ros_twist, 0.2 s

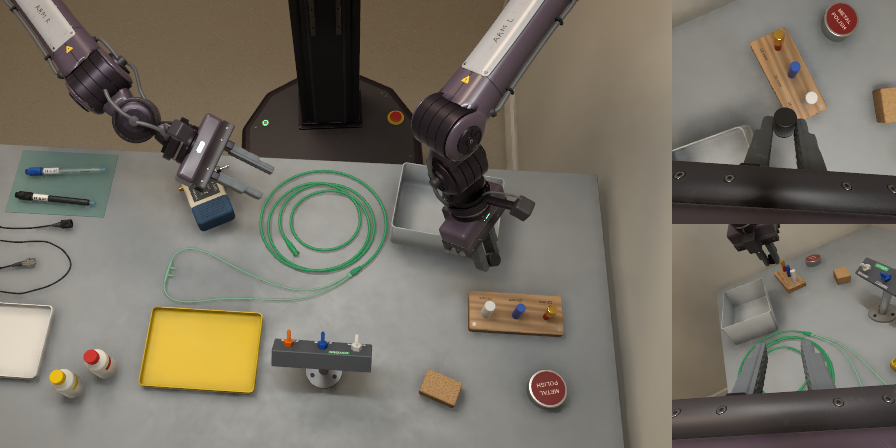R 505 -109 975, 31 85 -42, 89 -41 -17, 34. L 627 245 921, 30 32 -90, 79 -62 4, 21. Camera 1042 14 1950, -42 0 -91, 3 100 -2

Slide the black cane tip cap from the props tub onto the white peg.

right_twist: {linear: {x: 0.000, y: 0.000, z: 0.000}, angular: {x: 0.00, y: 0.00, z: 0.00}}
right_gripper: {position: 0.034}
left_twist: {linear: {x: 0.087, y: 0.029, z: -0.022}, angular: {x: 0.55, y: -0.36, z: 0.00}}
left_gripper: {position: 0.000}
